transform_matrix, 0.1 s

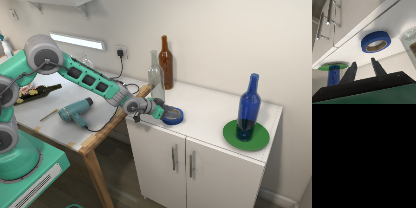R 635 -330 85, 71 -41 -57, 50 86 0, 50. Camera -148 -768 826, 66 45 -61, 51 -86 -9
matrix: -0.496 0.504 0.707 0.635 0.287 0.864 -0.415 -0.330 -0.819 -0.003 -0.574 0.085; gripper: 0.050

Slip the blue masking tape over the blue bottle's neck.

matrix: -0.514 0.488 0.705 0.637 0.287 0.873 -0.395 -0.317 -0.808 -0.001 -0.589 0.081
